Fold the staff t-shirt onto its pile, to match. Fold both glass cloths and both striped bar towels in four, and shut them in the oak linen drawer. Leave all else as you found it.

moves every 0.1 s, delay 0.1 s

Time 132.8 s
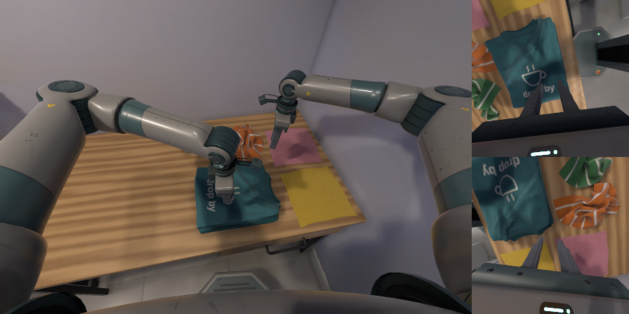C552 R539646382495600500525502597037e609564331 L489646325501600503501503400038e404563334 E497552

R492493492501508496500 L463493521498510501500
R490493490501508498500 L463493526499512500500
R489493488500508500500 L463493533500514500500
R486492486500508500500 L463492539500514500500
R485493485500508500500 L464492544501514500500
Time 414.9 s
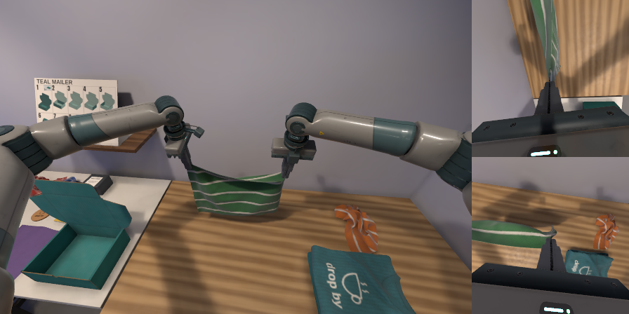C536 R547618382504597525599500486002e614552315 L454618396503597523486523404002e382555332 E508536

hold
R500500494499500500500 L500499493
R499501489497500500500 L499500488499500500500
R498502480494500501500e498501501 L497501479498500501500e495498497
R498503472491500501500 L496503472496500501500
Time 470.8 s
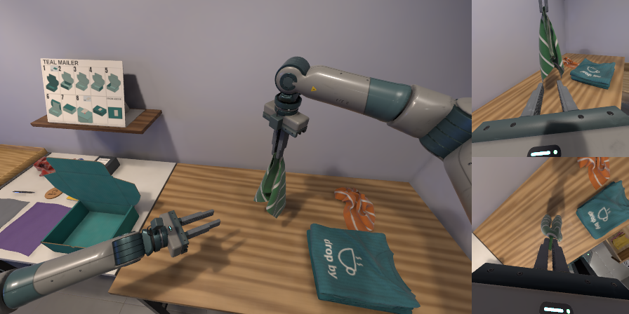C540 R536601374502600509558506419009e605545321 L483646343581529552554500416035e355614267 E508540

hold
hold
hold
hold
hold
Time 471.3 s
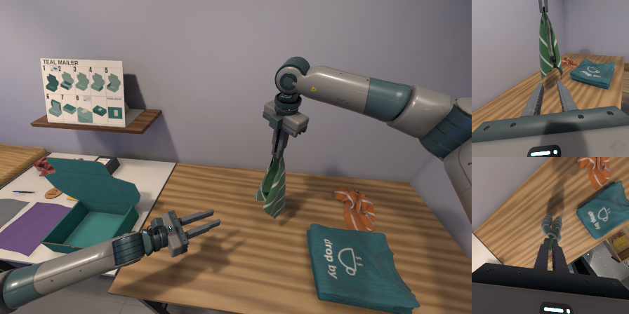C540 R536601374502600509558506419009e605545321 L483646343581529552554500416035e355614267 E508540

hold
hold
hold
hold
hold
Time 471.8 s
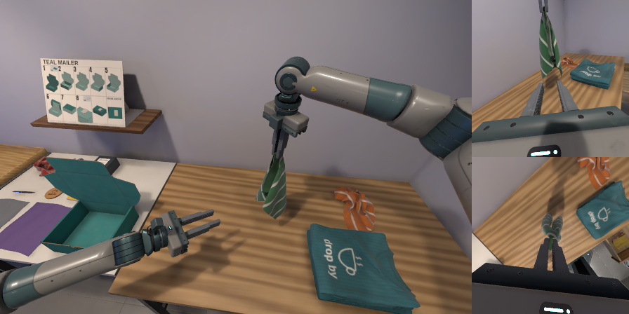C540 R536601374502600509558506419009e605545321 L483646343581529552554500416035e355614267 E508540

hold
hold
hold
hold
hold
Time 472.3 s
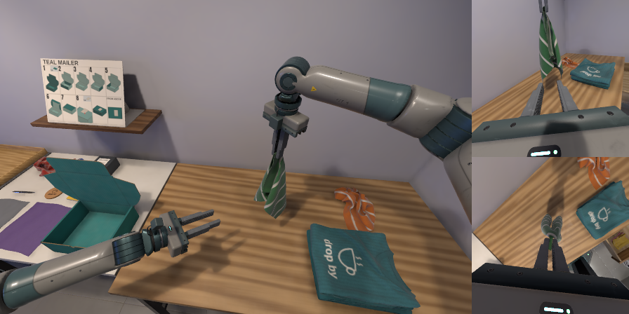C540 R536601374502600509558506419009e605545321 L483646343581529552554500416035e355614267 E508540

hold
hold
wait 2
L503497501
L506494503500501500500
L511490507500502500500
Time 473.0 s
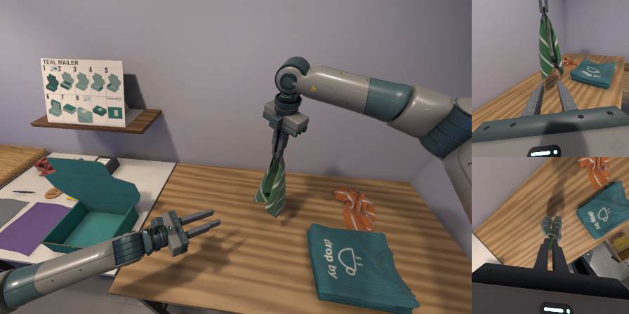C540 R536601374502600509558506419009e605545321 L484646343581529551554500416035e355614269 E508540

L514487510500503500497
L517486513500504500500
L519486514500505500500
L520486514500505501500
L521487513500505501500
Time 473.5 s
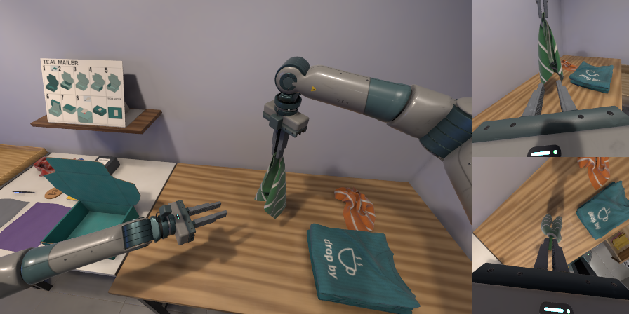C540 R536601374502600509558506419009e605545321 L491640349584529547549500413032e358611281 E508540

L521489512500504500500
L522491512500504500497
L522492512500504500497
L521494512500505500500
L522495511500505500500
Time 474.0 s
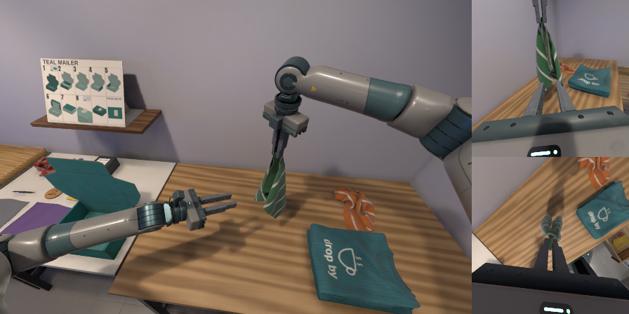C540 R536601374502600509558506419009e605545321 L500637355587529541543500410029e364609295 E508540

L522496511500505500500
L522496510500504501500
L522497510500504501497
L522499510500504500497
L523500510500504500500
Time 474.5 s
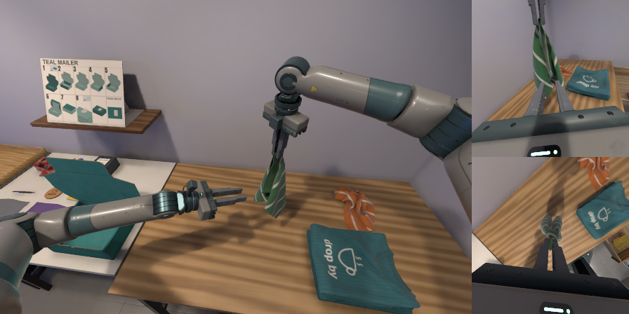C540 R536601374502600509558506419009e605545320 L510636360589529535537500407026e371605306 E508540

L523503509500503500500
L524505508
L523507507500502500500
L524508508500502500500
L524507508
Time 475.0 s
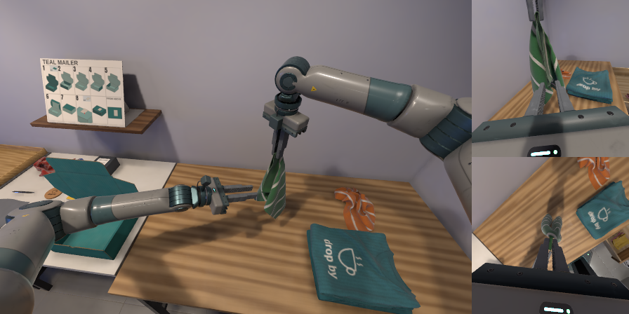C540 R536601373502600509558506419009e605545320 L520638365591529531533499406026e380606315 E508540

L524508507
L522506506
L520506505
L516504504
L512503502
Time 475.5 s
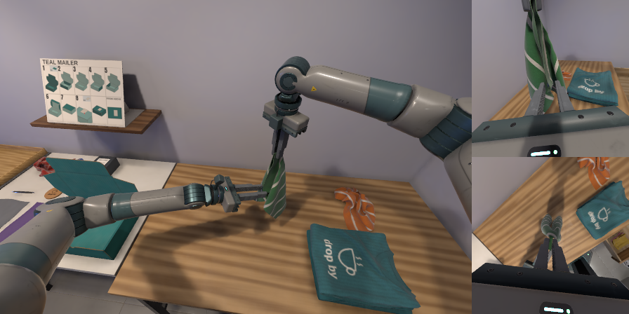C540 R536601373502600509558506419009e605545320 L529642368591529531532499405026e388609319 E508540

L507501501
hold
hold
hold
hold
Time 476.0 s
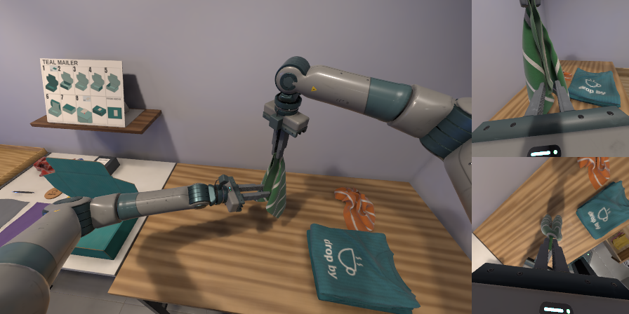C540 R536601373502600509558506419009e605545320 L531642368591529531532499405026e390610319 E508540

hold
hold
L499499499
hold
hold
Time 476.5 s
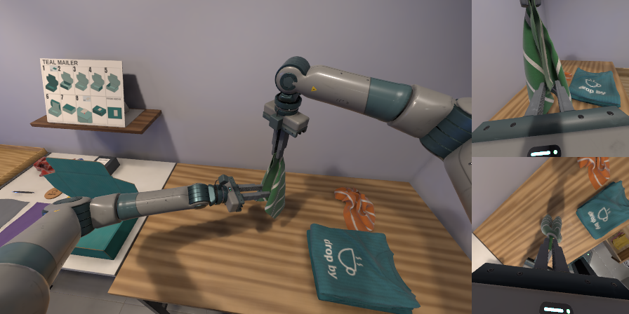C540 R536601373502600509558506419009e605545320 L530642369591529531532499405026e390610319 E508540

hold
L501499498
hold
hold
hold
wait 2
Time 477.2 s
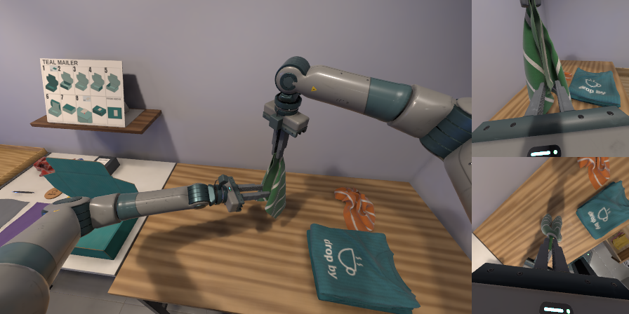C540 R536601373502600509558506419009e605545320 L530642368591529531532499405026e390610319 E508540

hold
hold
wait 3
L500498498500500500493
L500498498500500500487
L500497499
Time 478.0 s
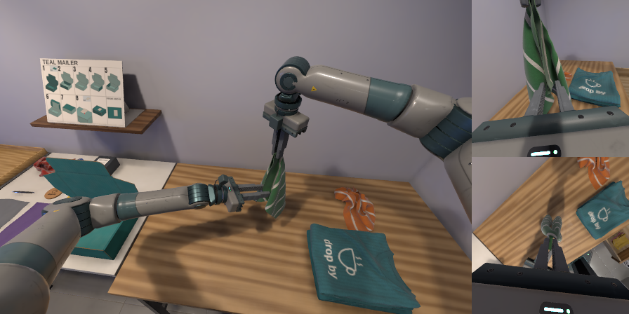C540 R536601373502600509558506419009e605545320 L530642368591529531532499405013e390610319 E508540

L500497499500500500495
L500497498
L500497498500500500495
L500497498
L500497498
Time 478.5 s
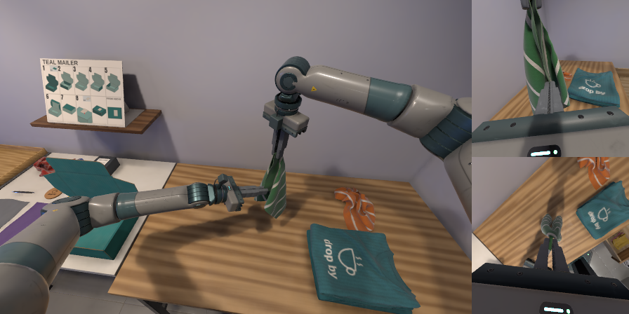C540 R536601373502600509558506419009e605545320 L530641368591529531532499405002e389609319 E508540

L499497498
hold
hold
hold
hold
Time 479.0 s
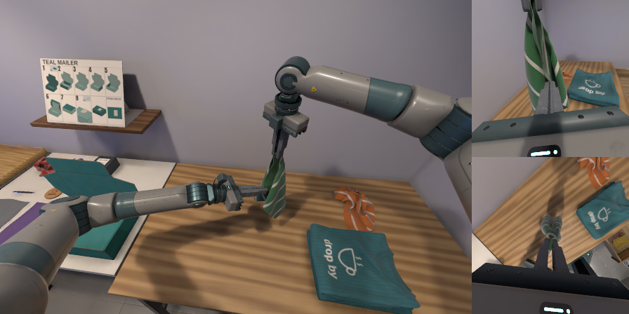C540 R536601373502600509558506419009e605545320 L530641368591529531532499405002e389609319 E508540

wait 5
R501497498500499500500 L497495497500501502500
R500495498500498500500 L492491496499502504500
R500491497501497500500 L484485495498503508500
R500489496501496500500 L478480495497504510500
R500486496501494499500 L473474494497505512500
R500486496501493499500 L471472494496506514500e485418522
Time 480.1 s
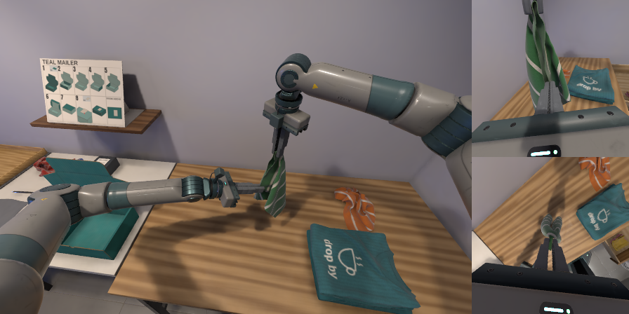C540 R536598373502599510562507421009e606543320 L524635367589537527529500404002e383592325 E508540

R500486497501493499500 L472471495496506515500e490413520
R501486497502494499500 L474471495496506515500
R501486497502494499500 L477471497496506515500
R501487497502493499500 L480471498496506515500
R501487497501493499500 L482471500497506516500
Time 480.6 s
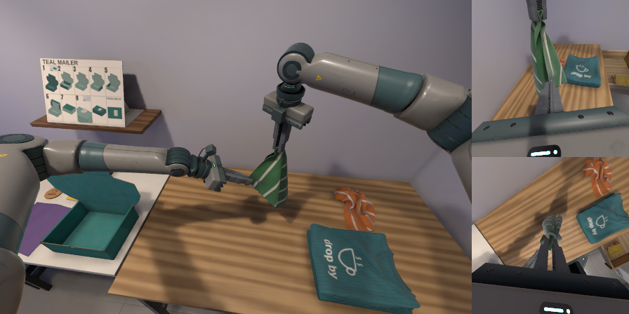C540 R536593372502599512569507428010e606539319 L512623366581556518521500402002e380557331 E508540

R501488498501493499500 L484471501499506517500
R501488499501493499500 L485471502501507517500
R501488499501493499500 L486471503501507517500
R502488498502492499500 L487471504501507516500
R502489498502492499500 L488471505502506516500
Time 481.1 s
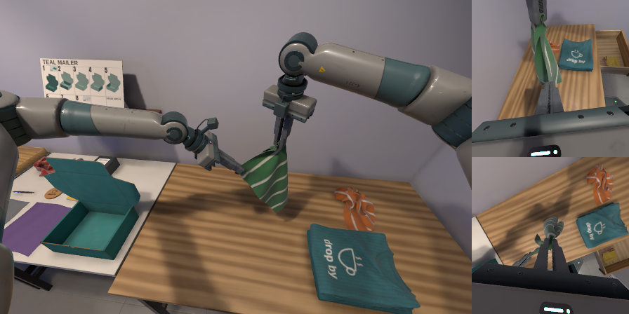C540 R536588372502599514577507436010e606537319 L504611368566575511512504401002e383539332 E508540

R503489498502492498500 L489471506502506516500
R503489498501493498500 L490471507502506516500e523468506
R503489498501493499500 L492472507501506516500
R502490498501493499500 L493472507502506517500
R502490498501493499500 L495472506502506517500
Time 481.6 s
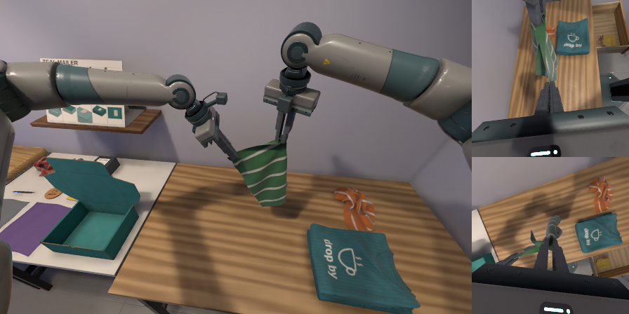C540 R537583372503599516584507446010e606534318 L499598372547588507501508400002e392525333 E508540

R503490498502492498500 L497471505503505517500
R503490498502491498500 L498471505504504516500
R503491498502491498500 L499471506506503516500e534467501
R502491498501491498500 L499472507507503516500e535468500
R502491498501491498500 L499472507507502516500e536469499
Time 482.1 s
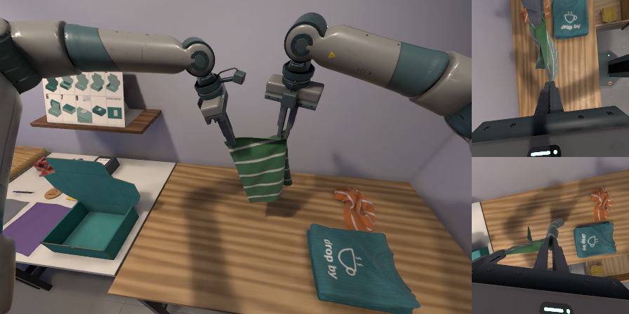C540 R537579372503598519590505457010e607532317 L498586375524596511491513401002e405511334 E508540

R502491498501491498500 L500473506506502515500e535474499
R502492498501492498500 L500475506506502514500e533477498
R502494498501494499500 L500480505505502511500
R501496498501495499510 L500485503504501508500
R501497498501497499508 L500490502502500505500
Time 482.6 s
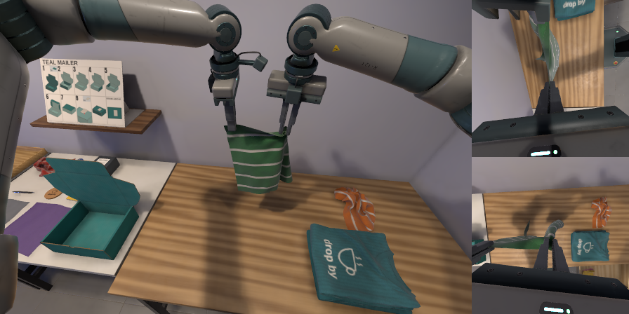C540 R538576371503598521595504469017e607531316 L498576378505598519485519403002e417501332 E508540

R499496499500499499514 L500494500
R499495499500500500500 L500495499
R500494498 L499495499
R504492496500498500500 L500494499501500501500
R510489493500497499500 L500494500501500503500
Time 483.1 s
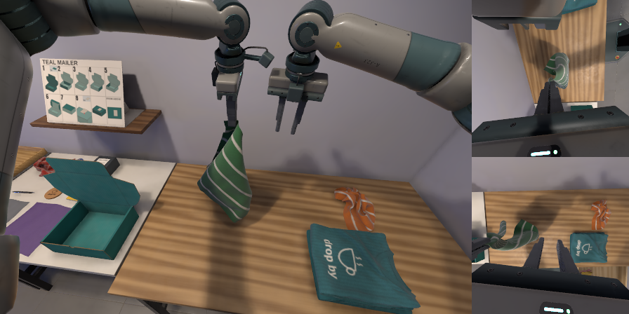C540 R538575371503598521595503470034e608530316 L498573379502598520484520403002e419499332 E508540

R518487489500494498500 L501493501502499507500
R524486486501491498500e520488485 L502491502503499509500
R527493487502488499500e529488479 L502491502504499509500
R527502487504486500500e533495477 L502492501503500507500
R526512489506485500500e536510478 L501493500503501505500
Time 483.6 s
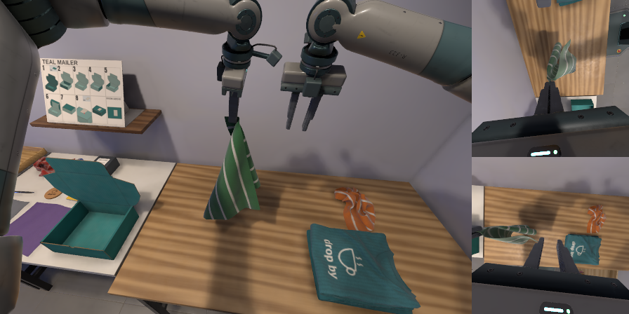C540 R547571367503597523598502483034e618525308 L498570380491597523483522404002e426496331 E508540

R524519491506484500500 L501495500502502504500
R522525492506484500500 L501495501502502504500
R521529493506484500503 L501496501502502504500
R520533493506484500500 L501496500502501504500
R518534493506484500500 L501496499502501504500
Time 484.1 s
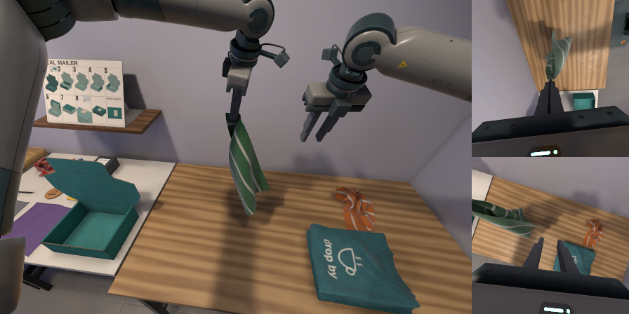C540 R557581364496595532600502507037e633536299 L499568381485595526480523405002e430494331 E508540

R515535493506484500500 L501496499502501504500
R512535493507484501500 L500496499502502504500
R509533493507484501500 L499496499502502504500
R506531493507485502500 L499496499502502504500
R503530493507485503500 L499496499502501504500
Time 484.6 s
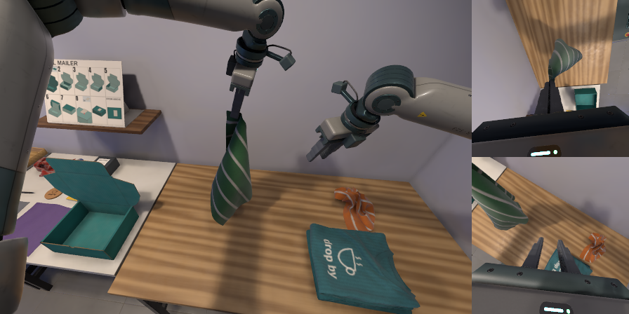C540 R564597361486591540595500532037e644549288 L499567381480593529476525406002e434493330 E508540

R502529493508486505500e520523473 L499496499502501504500
R502529492508486505500e520523470 L498496498502501505500e507500500
R501528490509486506500 L498496498502502505500e511496498
R500528490509486506500 L498496498502502505500
R500528490509486506500 L499496499502502504500
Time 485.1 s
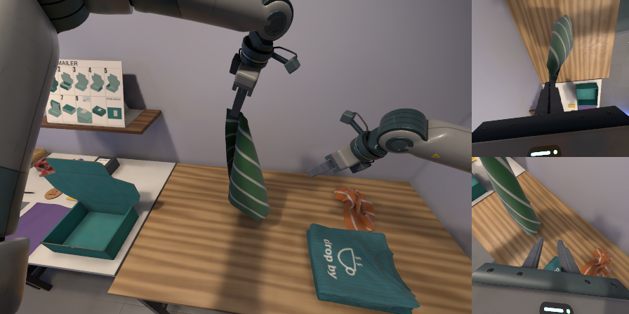C540 R565610358471584546585501552037e653559274 L500566381474591533472525407002e438491329 E508540

R500529490508486506500 L499496499502501504500
R500529491508486506500 L498496499502501504500
R499530491508486506500 L498497499502502504500
R498530492508486506500 L498498499501502504500
R495530492509487508500 L498498499501502504500
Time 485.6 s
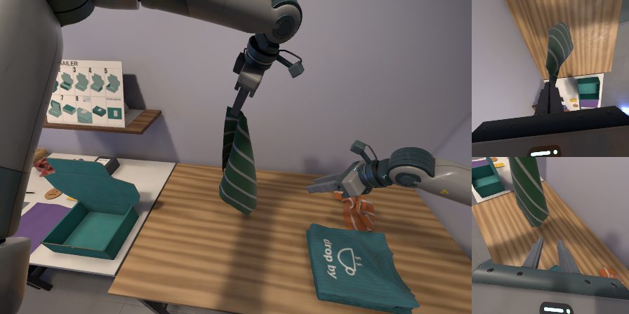C540 R565624355453575547572501569037e657568262 L500565381470588536469526409002e441490328 E508540

R492531494509489509500 L498499499502502505500
R484532495509490510500 L498499499502503505500
R476531498509491511500e494522504 L499499498502504505500
R469530499508491511500e491525510 L499499499501504504500
R468528500507492510500 L498499499501503504500
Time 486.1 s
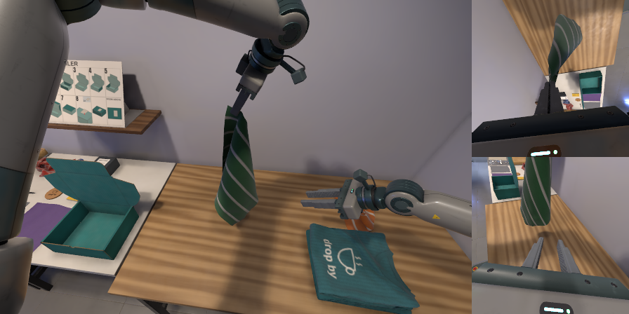C540 R559638353435560547559500581037e656577260 L499564381465585539463526411002e444489328 E508540

R472522500506494508500 L498499499501502503500
R479516500505495506500 L498499499501502502500
R488508499
hold
hold
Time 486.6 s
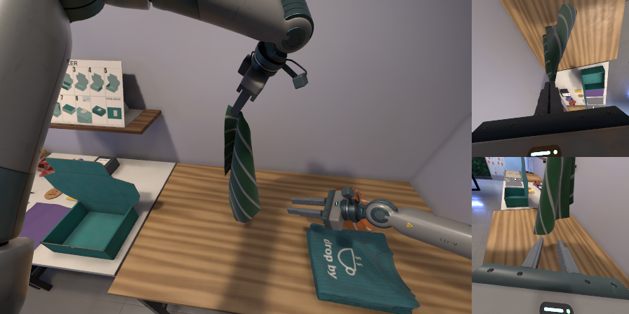C540 R550646354426550545552499585037e653586262 L500564381463583541459525412002e445489327 E508540

hold
R498499499
hold
hold
R497498499 L498499498
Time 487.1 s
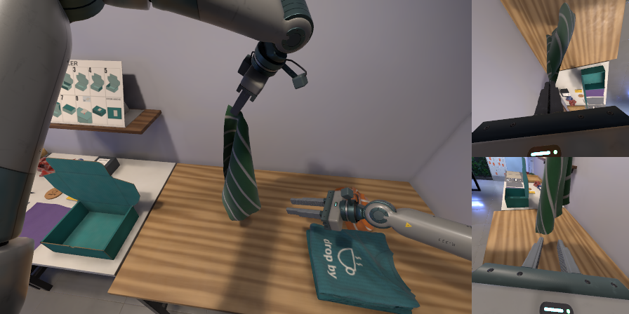C540 R550646354426550545552499585037e653586262 L500564381463583541459525412002e445489327 E508540

R495498499 L497499498
hold
hold
hold
R498499499
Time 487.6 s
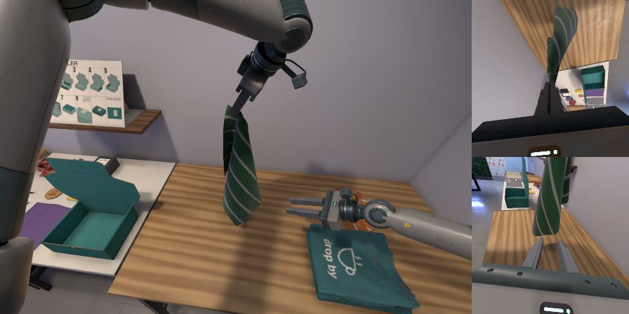C540 R549646354426550545552499585037e653586263 L499564381463583541459525412002e445489327 E508540

hold
hold
hold
hold
hold
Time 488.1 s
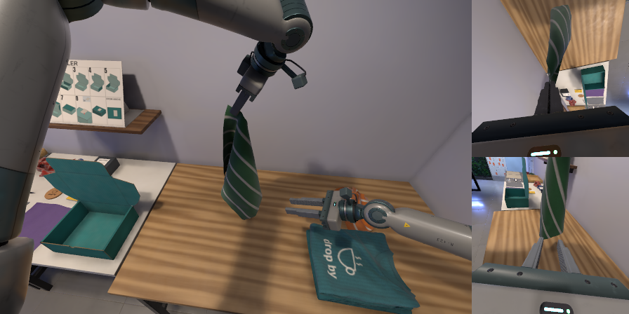C540 R549646354426550545552499585037e653586263 L499564381463583541459525412002e445489327 E508540

hold
hold
hold
hold
hold
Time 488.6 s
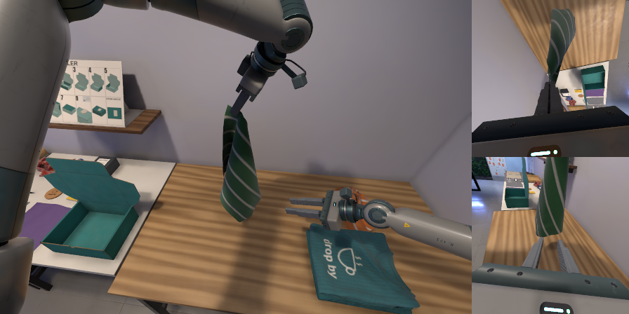C540 R549646354426550545552499585037e653586263 L499564381463583541459525412002e445489327 E508540

hold
hold
hold
hold
hold
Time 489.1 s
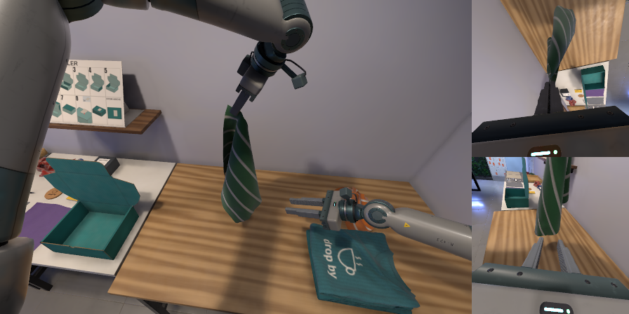C540 R549646354426550545552499585037e653586263 L499564381463583541459525412002e445489327 E508540

hold
hold
hold
hold
hold
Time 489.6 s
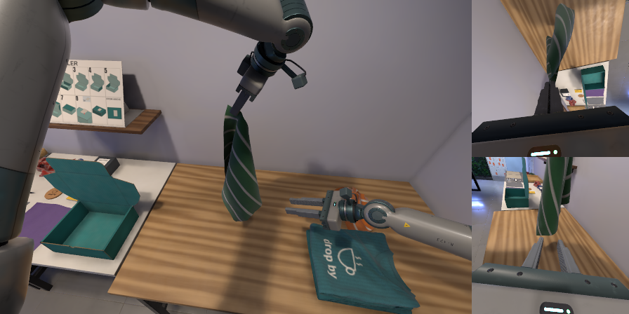C540 R549646354426550545552499585037e653586263 L499564381463583541459525412002e445489327 E508540

hold
hold
hold
hold
hold
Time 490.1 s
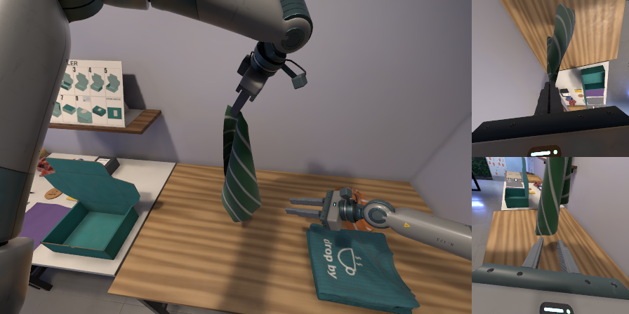C540 R549646354426550545552499585037e653586263 L499564381463583541459525412002e445489327 E508540

hold
hold
hold
hold
hold
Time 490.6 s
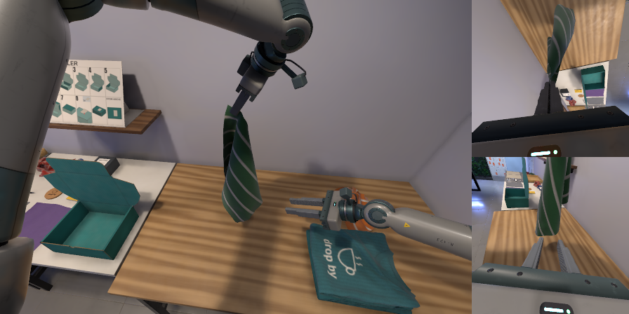C540 R549646354426550545552499585037e653586263 L499564381463583541459525412002e445489327 E508540

hold
hold
hold
hold
hold
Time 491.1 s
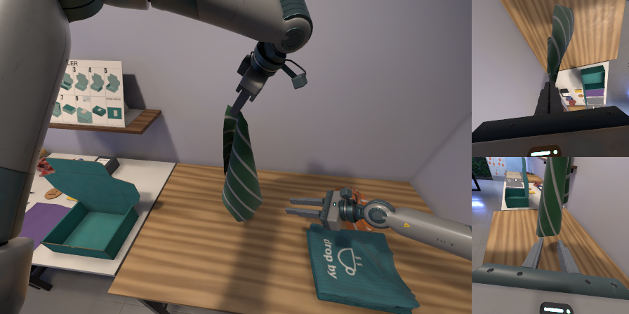C540 R549646354426550545552499585037e653586263 L499564381463583541459525412002e445489327 E508540

hold
hold
hold
hold
hold
